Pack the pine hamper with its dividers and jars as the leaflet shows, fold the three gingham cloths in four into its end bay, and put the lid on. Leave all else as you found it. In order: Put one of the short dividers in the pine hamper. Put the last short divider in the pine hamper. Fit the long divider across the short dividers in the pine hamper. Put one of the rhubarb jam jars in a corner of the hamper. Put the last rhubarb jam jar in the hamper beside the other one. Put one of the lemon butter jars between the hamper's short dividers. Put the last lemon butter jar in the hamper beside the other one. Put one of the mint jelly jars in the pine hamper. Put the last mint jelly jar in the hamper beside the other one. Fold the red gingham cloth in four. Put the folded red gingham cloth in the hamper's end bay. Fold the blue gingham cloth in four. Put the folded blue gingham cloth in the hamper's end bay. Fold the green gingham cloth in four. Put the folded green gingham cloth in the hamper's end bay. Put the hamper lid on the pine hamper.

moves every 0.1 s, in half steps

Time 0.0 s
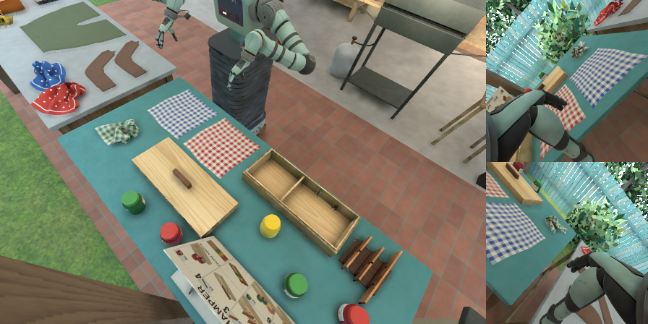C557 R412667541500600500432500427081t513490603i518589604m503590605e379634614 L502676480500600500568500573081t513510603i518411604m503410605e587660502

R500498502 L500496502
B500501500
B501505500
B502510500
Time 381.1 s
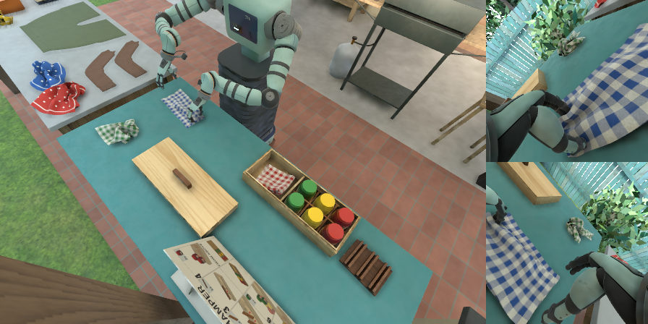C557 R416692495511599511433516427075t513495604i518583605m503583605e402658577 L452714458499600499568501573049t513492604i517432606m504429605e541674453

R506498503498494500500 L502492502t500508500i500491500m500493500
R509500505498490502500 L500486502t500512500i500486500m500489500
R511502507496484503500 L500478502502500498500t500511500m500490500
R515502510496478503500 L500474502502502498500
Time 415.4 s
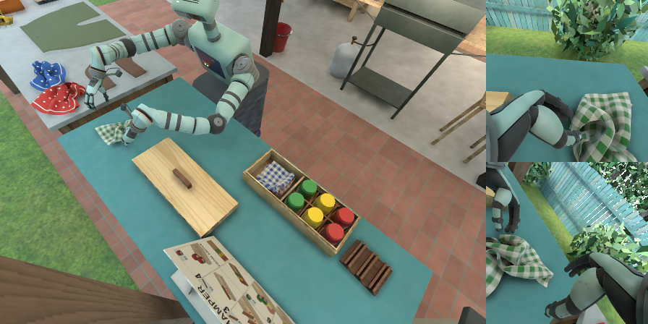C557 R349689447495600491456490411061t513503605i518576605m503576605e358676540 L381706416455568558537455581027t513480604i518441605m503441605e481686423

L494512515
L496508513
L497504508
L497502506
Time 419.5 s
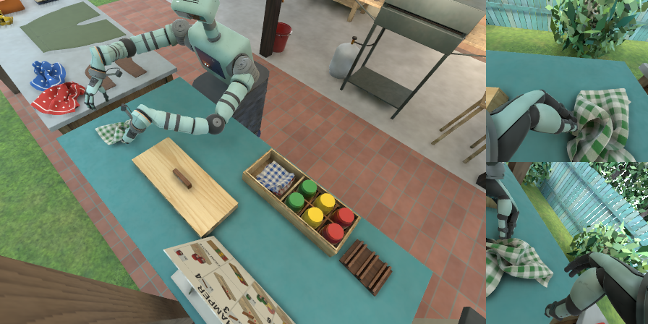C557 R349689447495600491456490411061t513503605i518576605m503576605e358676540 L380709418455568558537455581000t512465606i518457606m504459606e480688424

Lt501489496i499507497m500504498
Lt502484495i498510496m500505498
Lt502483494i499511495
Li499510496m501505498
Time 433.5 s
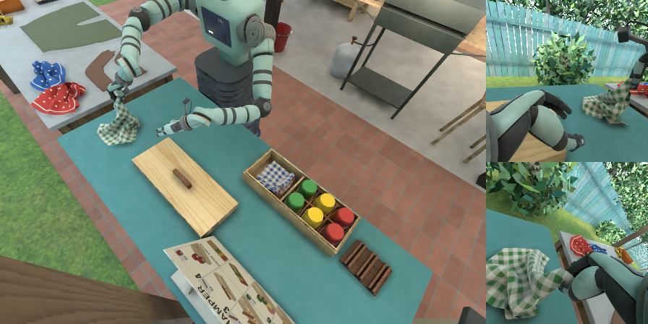C557 R374683445500600500401500514000t513539602i518548604m503547604e394628517 L425690416442562553568500573040t513487605i518435605m504435605e531678443

R501494504500500500500
R501494504
R501492504500498500500
R501486504500496500500
R501476506500492500500
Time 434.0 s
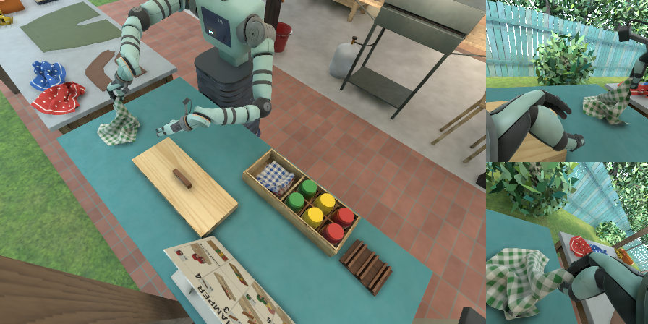C557 R374681445500600500401500512000t513539602i518548604m503547604e394628517 L425689416442562553568500573040t513487605i518435605m504435605e531678442

R503464508500486500500
R503454508500480500500
R503444508500478500500
R503440508500476500500
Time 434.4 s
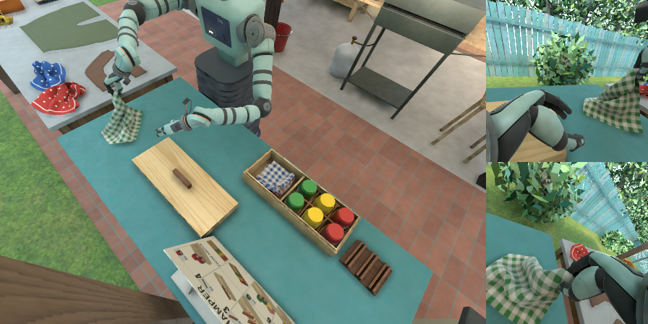C557 R375673446500600500400500499000t513539602i518548604m503546604e389623521 L425689416442562553568500573040t513487605i518435605m504435605e531678442

R503440508500474500500
R503438510500472500500
R504438512498472502500
R506440511497474505500
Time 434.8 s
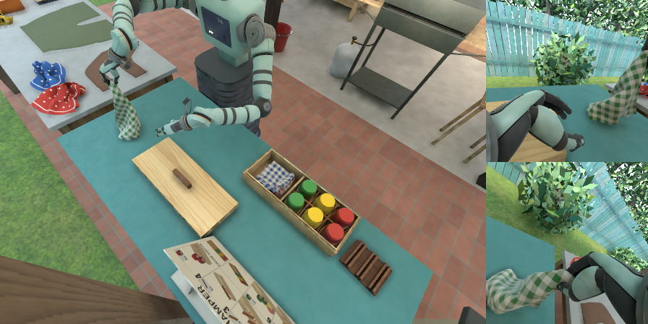C557 R375660447499600500402499478000t513539602i518548604m503546604e383617527 L425689416442562553568500573040t513487605i518435605m504435605e531678442

R508442513497474506500
R508440515495472509500
R508440517493470511500
R508442517493470511500
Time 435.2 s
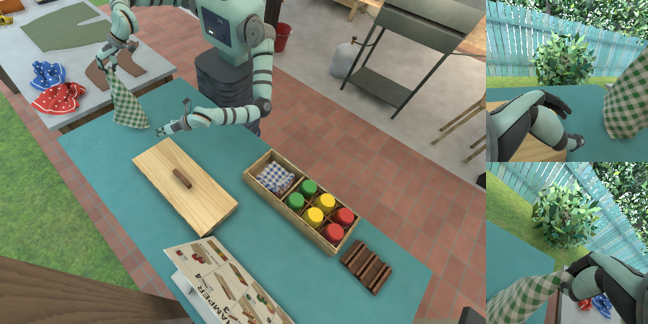C557 R377647449492600495410491458000t512539602i518547604m503546604e379612533 L425689416442562553568500573040t513487605i518435605m504435605e531678442

R510442517495472509500
R510442517495472509500
R510442517493472511500
R508446517493472511500
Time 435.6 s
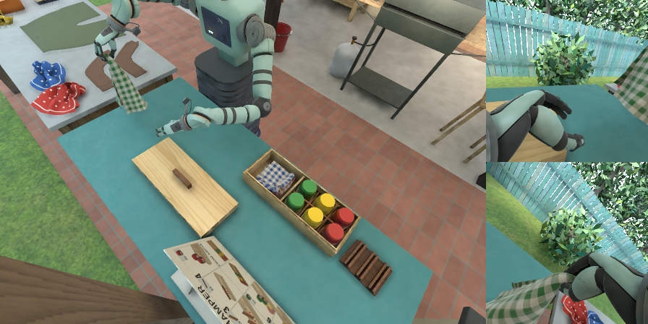C557 R379635452486598488422482440000t512539602i518547604m503546604e375608541 L425689416442562553568500573040t513487605i518435605m504435605e531678442

R508450515495474509500
R508460513497480506500
R505472509497488505500
R503484506498494502500
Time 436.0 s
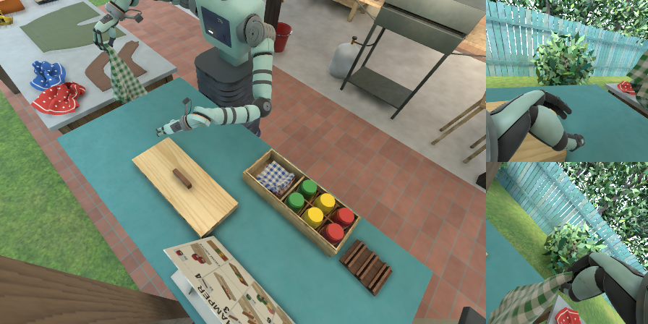C557 R380627454483597482434475429000t512539602i518547604m503547604e373607545 L425689416442562553568500573040t513487605i518435605m504435605e531678442

R501492504
hold
hold
hold
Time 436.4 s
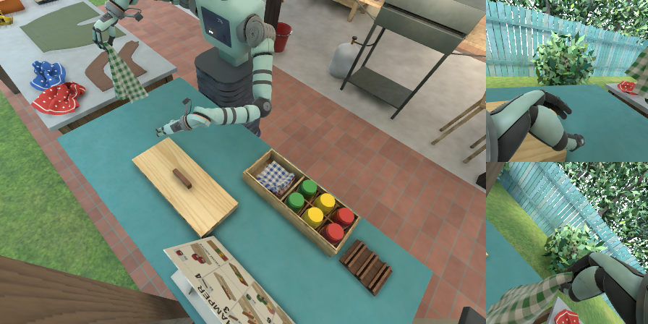C557 R380626454483597482434475429000t512539602i518547604m503547604e372606546 L425689416442562553568500573040t513487605i518435605m504435605e531678442

hold
hold
hold
hold
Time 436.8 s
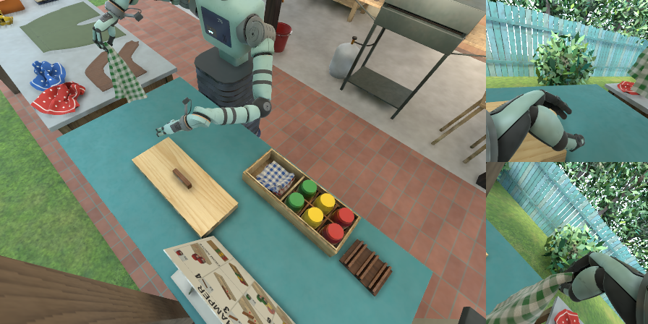C557 R380626454483597482434475429000t512539602i518547604m503547604e372606546 L425689416442562553568500574040t513487605i518435605m504435605e531678442

hold
hold
hold
hold
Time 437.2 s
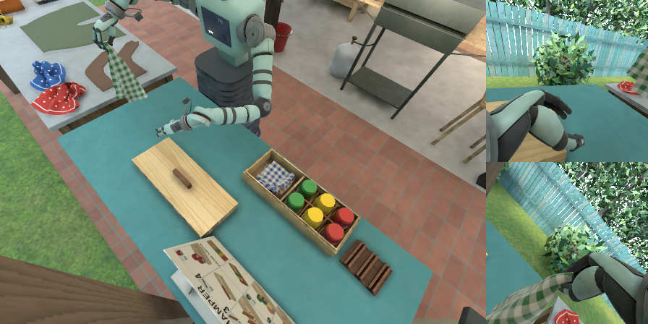C557 R380626454483597482434475429000t512539602i518547604m503547604e372606546 L425689416442562553568500574040t513487605i518435605m504435605e531678442

hold
hold
hold
hold
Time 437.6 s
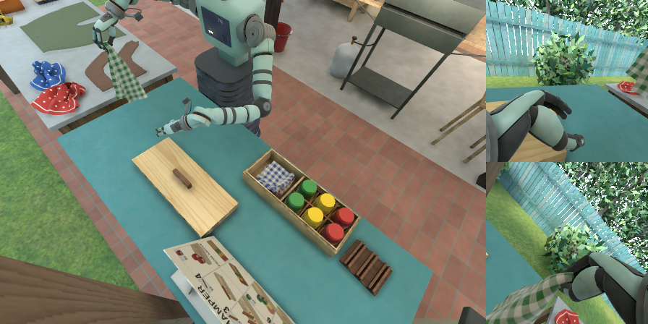C557 R380626454483597482434475429000t512539602i518547604m503547604e372606546 L425689416442562553568500574040t513487605i518435605m504435605e531678442

hold
hold
hold
hold
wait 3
